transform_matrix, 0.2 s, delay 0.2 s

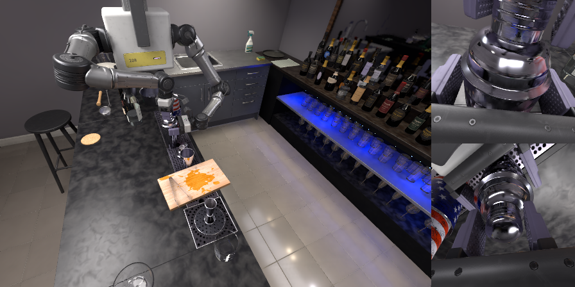R 361 32 1195, 1 0 -100, 88 -47 0, 49. L 361 33 1121, -10 -99 0, -99 10 0, 94. Base. Camera 1200 -105 1745, -67 33 -67, 40 91 5
right matrix: 0.471 0.882 0.005 0.361 0.882 -0.471 0.001 0.032 0.003 0.004 -1.000 1.195; gripper: 0.049
left matrix: -0.002 -0.995 -0.102 0.361 -0.003 0.102 -0.995 0.033 1.000 -0.002 -0.003 1.121; gripper: 0.094
base: 0.000 0.000 0.000

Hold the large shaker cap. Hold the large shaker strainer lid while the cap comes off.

right matrix: 0.471 0.882 0.005 0.361 0.882 -0.471 0.001 0.032 0.003 0.004 -1.000 1.198
left matrix: -0.001 -0.995 -0.103 0.361 -0.002 0.103 -0.995 0.032 1.000 -0.001 -0.002 1.141
